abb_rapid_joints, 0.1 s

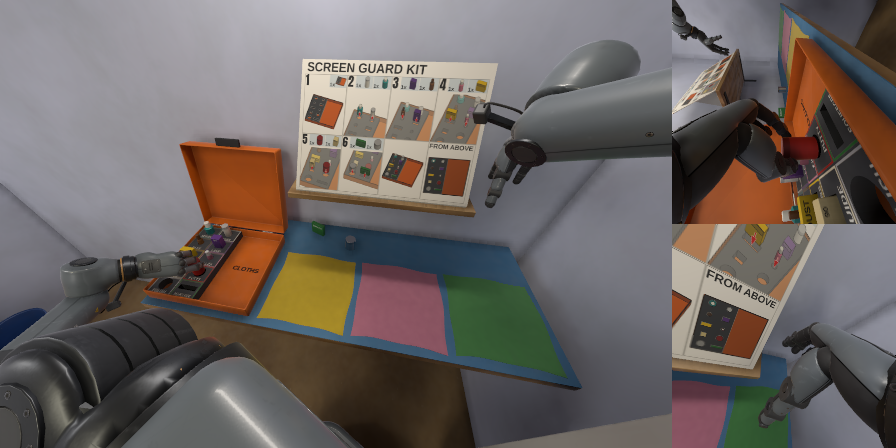R joints 142 39 -126 99 106 -46 76, 629 5 377, 0 0 -100, 100 0 0, 96, tips 17 -13 122, 29 106 123, 6 107 125, -18 107 121. L joints -51 42 36 75 -37 67 18, 222 656 80, 71 31 -63, -52 84 -18, 17, tips 17 -22 124, 25 -67 125, 6 -45 63, -14 -43 56. Torso joints 667. Base. Head 35 42. Camera 119 48 628, 61 43 -67, 57 -82 0
T_ROB_R: MoveAbsJ [141.9,39.4,-125.8,98.7,105.9,-45.7,76.4], vmax, fine, tool0;
T_ROB_R: g_MoveTo 96.0;
T_ROB_R: Set_thumb [16.9,-12.7,121.9];
T_ROB_R: Set_index [29.1,106.0,123.5];
T_ROB_R: Set_middle [5.6,107.0,124.6];
T_ROB_R: Set_ring [-18.0,106.8,121.1];
T_ROB_L: MoveAbsJ [-51.4,42.1,36.0,74.9,-37.3,67.1,18.0], vmax, fine, tool0;
T_ROB_L: g_MoveTo 17.2;
T_ROB_L: Set_thumb [16.7,-22.3,123.6];
T_ROB_L: Set_index [25.3,-66.9,124.8];
T_ROB_L: Set_middle [5.6,-45.0,63.4];
T_ROB_L: Set_ring [-13.6,-43.2,56.3];
Set_torso [666.7];
Set_base [0.0,0.0,0.0];
Set_head [35.0,42.0];

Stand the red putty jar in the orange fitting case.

T_ROB_L: MoveAbsJ [-51.3,42.0,35.8,74.7,-37.3,67.2,17.7], vmax, fine, tool0;
T_ROB_L: g_MoveTo 2.4;
T_ROB_L: Set_thumb [18.0,-31.0,122.0];
T_ROB_L: Set_index [24.4,-58.8,122.4];
T_ROB_L: Set_middle [5.6,-45.1,63.5];
T_ROB_L: Set_ring [-13.5,-43.3,56.4];
